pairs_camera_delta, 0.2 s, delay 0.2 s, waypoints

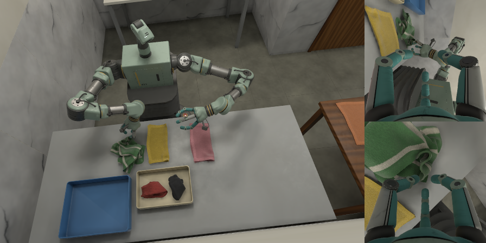R -322 72 1297, -34 60 73, -42 -79 45, 29, tips 0 -23 147, 20 11 146, -20 11 147. L -12 -1 1131, -93 34 15, -15 4 -99, 60, tips 0 38 147, 33 -19 147, -33 -19 147. Base. Camera 2029, -5 -48 -88

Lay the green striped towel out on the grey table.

R: position x=-3 y=+6 z=+7 rotation rx=-0.1 ry=+0.8 rz=+0.1 grip=+1 thumb thumb_x=+0 thumb_y=-1 thumb_z=+0 index index_x=+0 index_y=+0 index_z=+0 middle middle_x=+0 middle_y=+1 middle_z=+0 | L: position x=+0 y=+0 z=+0 rotation rx=+0.1 ry=+0.6 rz=+0.4 thumb thumb_x=+0 thumb_y=+0 thumb_z=+0 index index_x=+0 index_y=+0 index_z=+0 middle middle_x=+0 middle_y=+0 middle_z=+0 | base forward=+0 left=+0 turn_left=+0.0
